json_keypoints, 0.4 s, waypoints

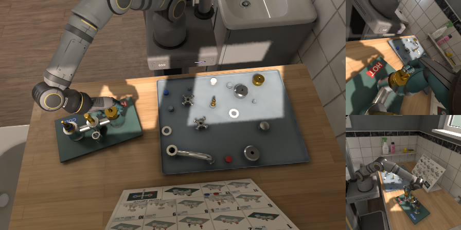R 414 -225 934, 0 0 -100, -20 98 0, 35, tips 12 17 104, 20 65 105, 5 64 105. Base. Camera 747 -16 1600, -42 0 -91, 7 100 -3
{"arm": {"points": [414.2, -225.0, 1054.2, 419.2, -251.7, 934.2, 408.3, -198.1, 934.3], "thumb": [12.4, 17.4, 104.1], "index": [20.2, 65.4, 105.0], "middle": [5.3, 63.8, 105.1]}, "base": [0.0, 0.0, 0.000]}

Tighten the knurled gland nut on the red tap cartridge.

{"arm": {"points": [413.6, -225.8, 1054.1, 399.3, -240.1, 934.1, 427.0, -211.7, 934.0], "thumb": [14.0, 31.8, 101.2], "index": [19.0, 57.5, 104.2], "middle": [5.2, 53.9, 102.4]}, "base": [0.1, 0.0, 0.000]}
